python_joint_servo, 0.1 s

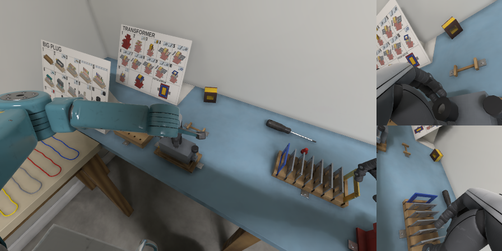R joints 78 94 -83 130 80 -46 9, 380 -337 192, 1 0 -100, 87 50 1, 18, tips 15 24 124, 15 70 125, 7 43 74. L joints 71 39 -88 118 32 -91 96, 462 153 108, 0 -1 -100, -96 -28 0, 41, tips 15 -19 124, 24 -75 126, 7 -75 126. Torso joints 382. Base. Head 15 48. Camera 121 20 577, 65 17 -74, 26 -97 0
right.servo_j([1.369, 1.636, -1.441, 2.266, 1.390, -0.800, 0.159])
right.gripper.move(0.018)
right.move_thumb(0.015, 0.024, 0.124)
right.move_index(0.015, 0.070, 0.125)
right.move_middle(0.007, 0.043, 0.074)
left.servo_j([1.244, 0.681, -1.531, 2.066, 0.554, -1.592, 1.678])
left.gripper.move(0.041)
left.move_thumb(0.015, -0.019, 0.124)
left.move_index(0.024, -0.075, 0.126)
left.move_middle(0.007, -0.075, 0.126)
torso.move(0.382)
base.move(0.000, 0.000, 0.000)
head.move(0.263, 0.838)

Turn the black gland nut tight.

right.servo_j([1.368, 1.636, -1.442, 2.265, 1.391, -0.799, 0.157])
right.move_index(0.015, 0.069, 0.125)
left.servo_j([1.246, 0.670, -1.534, 2.059, 0.555, -1.606, 1.682])
left.move_index(0.024, -0.074, 0.126)
left.move_middle(0.006, -0.074, 0.125)
